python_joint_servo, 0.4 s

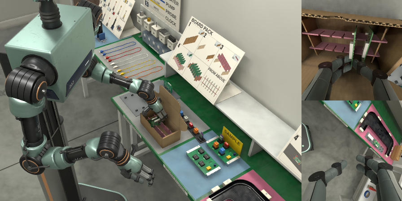R joints -10 6 131 13 -92 9, 440 -216 291, 47 15 -87, 89 -8 46, 20, tips 0 -19 145, 12 18 146, -12 18 146. L joints -20 10 100 -5 -62 -33, 370 341 69, 31 22 -93, -76 65 -10, 0, tips 0 7 145, 12 -6 146, -12 -7 146. Torso joints 909. Base. Camera 656 -916 1341, -20 72 -67, 96 26 0
right.servo_j([-0.173, 0.098, 2.288, 0.226, -1.612, 0.151])
right.gripper.move(0.020)
right.move_thumb(0.000, -0.019, 0.145)
right.move_index(0.012, 0.018, 0.146)
right.move_middle(-0.012, 0.018, 0.146)
left.servo_j([-0.346, 0.178, 1.742, -0.087, -1.089, -0.574])
left.gripper.move(0.000)
left.move_thumb(0.000, 0.007, 0.145)
left.move_index(0.012, -0.006, 0.146)
left.move_middle(-0.012, -0.007, 0.146)
torso.move(0.909)
base.move(0.000, 0.000, 0.000)

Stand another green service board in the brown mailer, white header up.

right.move_thumb(0.000, -0.020, 0.145)
left.servo_j([-0.342, 0.174, 1.721, -0.091, -1.073, -0.574])
left.move_thumb(0.000, -0.004, 0.140)
left.move_index(0.012, 0.005, 0.142)
left.move_middle(-0.012, 0.001, 0.142)
